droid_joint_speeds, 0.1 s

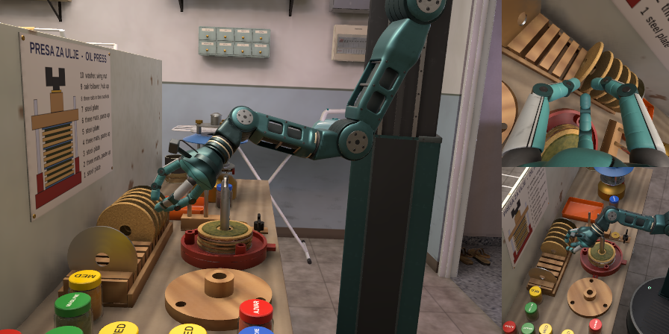R joints 64 17 88 34 -64 74, 356 -493 110, 15 -70 -70, -94 -32 12, 21, tips 0 -19 153, 17 10 152, -16 9 152. Torso joints 739. Base. Camera 1172 -85 374, -95 -25 -20, -26 96 4

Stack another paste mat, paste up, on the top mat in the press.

[0.06, 0.10, -0.36, 0.26, 0.39, 0.07, 0.86, 0.000, 0.000, 0.000, 0.000, 0.000, 0.000, 0.000, 0.000, 0.000, 0.000, 0.000, 0.000, 0.00]
